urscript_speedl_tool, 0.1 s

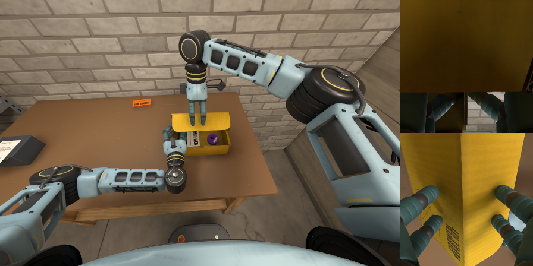R -9 348 362, 1 99 -13, 6 -13 -99, 56, tips 19 -36 131, 19 37 131, -19 37 131, -19 -36 131. L -103 421 363, -13 3 99, -99 4 -13, 0, tips 19 6 130, 19 -7 130, -19 -7 130, -19 6 130. Base. Head -3 51. Camera 1409, 0 78 63, 100 0 0

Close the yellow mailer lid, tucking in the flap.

speedl(in_tool([0.003, -0.020, 0.025, 0.00, 0.00, 0.00]), a=5) # right
rq_move(130) # right
set_thumb([0.000, 0.000, 0.000]) # right
set_index([0.000, -0.011, -0.003]) # right
set_middle([0.000, 0.000, 0.000]) # right
set_ring([0.000, 0.000, 0.000]) # right
speedl(in_tool([0.000, 0.000, 0.000, 0.00, 0.00, 0.00]), a=5) # left
rq_move(254) # left
set_thumb([0.000, 0.000, 0.000]) # left
set_index([0.000, 0.000, 0.000]) # left
set_middle([0.000, 0.000, 0.000]) # left
set_ring([0.000, 0.000, 0.000]) # left
set_base([0.000, 0.000, 0.00])
set_head([0.00, 0.00])
